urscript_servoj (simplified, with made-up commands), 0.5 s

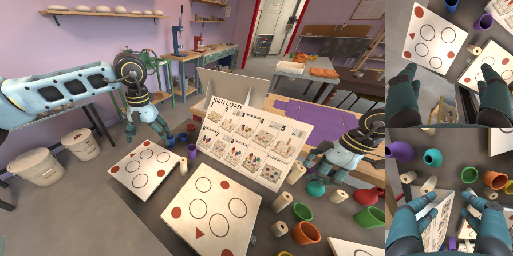R joints 104 85 -95 110 -81 93 48, 417 -381 162, 4 11 -99, -92 38 1, 44, tips 19 -30 131, 19 30 131, -19 30 131, -19 -30 131. L joints 117 47 -98 103 -70 97 -34, 448 184 245, 0 0 -100, 0 -100 0, 112, tips 19 66 131, 19 -66 131, -19 -66 131, -19 66 131. Torso joints 620. Base. Camera 138 7 551, 77 7 -63, 9 -100 0
right: servoj([1.8194, 1.4835, -1.6651, 1.9129, -1.4113, 1.6240, 0.8327])
right: rq_move(155)
right: set_thumb([0.019, -0.030, 0.131])
right: set_index([0.019, 0.030, 0.131])
right: set_middle([-0.019, 0.030, 0.131])
right: set_ring([-0.019, -0.030, 0.131])
left: servoj([2.0445, 0.8285, -1.7157, 1.8047, -1.2142, 1.6971, -0.5948])
left: rq_move(0)
left: set_thumb([0.019, 0.066, 0.131])
left: set_index([0.019, -0.066, 0.131])
left: set_middle([-0.019, -0.066, 0.131])
left: set_ring([-0.019, 0.066, 0.131])
set_torso([0.620])
set_base([0.000, 0.000, 0.0000])

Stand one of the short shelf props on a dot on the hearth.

right: servoj([1.7723, 1.3426, -1.7118, 1.5308, -1.3720, 1.6074, 0.1391])
right: set_thumb([0.019, -0.029, 0.131])
right: set_middle([-0.019, 0.031, 0.131])
left: servoj([2.0457, 0.8274, -1.7152, 1.8025, -1.2131, 1.6992, -0.5956])
set_torso([0.619])
set_base([0.000, 0.000, -0.0001])
